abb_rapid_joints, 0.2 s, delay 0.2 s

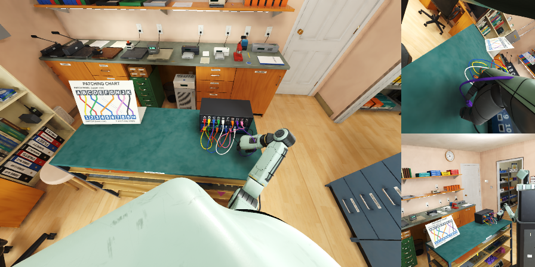R joints -20 25 94 45 -115 -100, 513 293 895, 18 20 -96, -71 70 1, 10, tips 19 35 149, 21 77 150, 8 52 90, -13 48 79. Torso joints 633. Base. Head 59 52. Camera 69 65 1606, 32 53 -79, 86 -51 0
MoveAbsJ [-19.6,24.6,93.7,44.9,-115.2,-100.1], vmax, fine, tool0;
g_MoveTo 10.3;
Set_thumb [19.5,35.3,149.0];
Set_index [20.8,77.3,150.2];
Set_middle [8.0,52.0,89.7];
Set_ring [-13.4,48.5,79.5];
Set_torso [632.6];
Set_base [0.0,0.0,0.0];
Set_head [59.0,52.0];

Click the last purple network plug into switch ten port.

MoveAbsJ [-19.0,25.2,92.6,44.9,-115.3,-100.9], vmax, fine, tool0;
g_MoveTo 10.2;
Set_thumb [19.6,35.3,149.0];
Set_index [20.9,77.7,150.7];
Set_middle [7.9,52.1,89.9];
Set_ring [-13.5,48.4,79.0];
